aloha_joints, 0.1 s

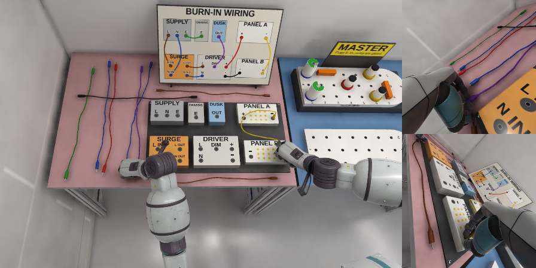R joints 76 79 -100 130 12 -46 56, 516 -331 50, 22 -20 -95, 89 43 11, 7, tips 20 43 152, 33 64 152, 8 76 154. L joints 22 -1 -5 107 -37 -103 60, 611 269 -7, -1 1 -100, -37 -93 0, 0, tips 24 -44 133, 27 -71 135, 9 -54 91. Torso joints 551. Base. Camera 216 198 1201, 38 -18 -91, -28 -96 7
[0.387, -0.014, -0.083, 1.866, -0.638, -1.805, 1.040, 0.00, 0.024, -0.044, 0.133, 0.027, -0.071, 0.135, 0.009, -0.054, 0.091, 1.320, 1.381, -1.747, 2.273, 0.215, -0.795, 0.976, 0.06, 0.020, 0.043, 0.152, 0.033, 0.064, 0.152, 0.008, 0.076, 0.154, 0.551, 0.000, 0.000, 0.000]

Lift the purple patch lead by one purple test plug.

[0.387, -0.014, -0.084, 1.865, -0.639, -1.805, 1.041, 0.00, 0.025, -0.050, 0.131, 0.028, -0.065, 0.132, 0.009, -0.054, 0.087, 1.326, 1.380, -1.741, 2.275, 0.225, -0.800, 0.968, 0.23, 0.021, 0.035, 0.153, 0.033, 0.084, 0.154, 0.009, 0.084, 0.154, 0.552, 0.000, 0.000, 0.000]
